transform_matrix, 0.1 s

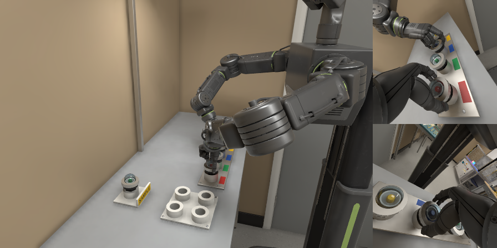R 366 -101 68, 0 -1 -100, -89 45 0, 60, tips 13 3 104, 20 75 105, 5 75 105, -8 34 54, -18 33 48. L 394 77 67, 0 0 -100, -26 96 0, 60, tips 13 -3 105, 20 -76 105, 5 -75 105, -8 -34 54, -18 -33 47. Base. Camera 376 892 547, 13 -92 -37, -99 -14 1
right matrix: -0.454 -0.891 0.001 0.366 -0.891 0.454 -0.005 -0.101 0.004 -0.003 -1.000 0.068; gripper: 0.060; thumb: 0.013 0.003 0.104; index: 0.020 0.075 0.105; middle: 0.005 0.075 0.105; ring: -0.008 0.034 0.054; little: -0.018 0.033 0.048
left matrix: -0.965 -0.262 0.003 0.394 -0.262 0.965 0.004 0.077 -0.004 0.003 -1.000 0.067; gripper: 0.060; thumb: 0.013 -0.003 0.105; index: 0.020 -0.076 0.105; middle: 0.005 -0.075 0.105; ring: -0.008 -0.034 0.054; little: -0.018 -0.033 0.047
base: 0.000 0.000 0.000

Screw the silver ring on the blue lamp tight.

right matrix: -0.453 -0.892 -0.001 0.366 -0.892 0.453 -0.006 -0.102 0.006 -0.002 -1.000 0.068; gripper: 0.059; thumb: 0.013 0.003 0.105; middle: 0.005 0.075 0.104; ring: -0.008 0.034 0.055; little: -0.017 0.033 0.050
left matrix: -0.965 -0.262 0.003 0.393 -0.262 0.965 0.004 0.076 -0.004 0.004 -1.000 0.067; thumb: 0.013 -0.002 0.105; ring: -0.008 -0.034 0.055; little: -0.017 -0.033 0.048
